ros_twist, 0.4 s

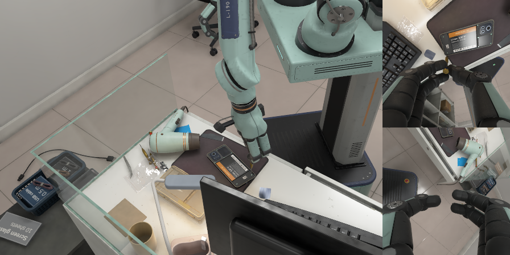R 379 79 225, 30 29 -91, 94 3 33, 20, tips 0 -22 158, 15 20 160, -15 20 160. L 342 488 115, -14 -1 -99, 29 -96 -4, 0, tips 0 11 177, 15 -7 173, -15 -4 174. Camera 476 1134 886, 3 -71 -71, -99 7 -11

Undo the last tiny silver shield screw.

right_twist: {linear: {x: 0.000, y: 0.000, z: 0.000}, angular: {x: 0.00, y: 0.00, z: 0.00}}
right_gripper: {position: 0.020}
right_thumb: {thumb_x: 0.000, thumb_y: 0.000, thumb_z: 0.000}
right_index: {index_x: 0.000, index_y: 0.000, index_z: 0.000}
right_middle: {middle_x: 0.000, middle_y: 0.000, middle_z: 0.000}
left_twist: {linear: {x: 0.005, y: 0.015, z: 0.000}, angular: {x: -0.01, y: 0.00, z: -2.19}}
left_gripper: {position: 0.000}
left_thumb: {thumb_x: 0.000, thumb_y: 0.000, thumb_z: 0.000}
left_index: {index_x: 0.000, index_y: 0.000, index_z: 0.000}
left_middle: {middle_x: 0.000, middle_y: 0.000, middle_z: 0.000}
